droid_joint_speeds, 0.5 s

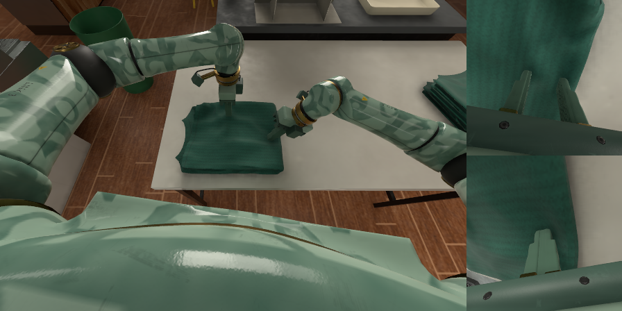R joints 68 40 -76 105 -121 79 29, 447 -84 19, -6 46 -89, 12 -88 -46, 0. L joints 85 21 -86 86 110 -106 16, 524 77 52, 0 0 -100, 99 13 0, 35. Torso joints 275. Base. Head 8 66. Camera 151 8 486, 40 6 -91, 14 -99 0

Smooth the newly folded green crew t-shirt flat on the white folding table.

[0.00, 0.00, 0.00, 0.00, 0.00, 0.00, 0.00, 1.00, -0.10, 0.27, 0.02, 0.15, -0.10, 0.08, -0.15, 0.68, 0.000, 0.000, 0.000, 0.000, 0.00, 0.00]
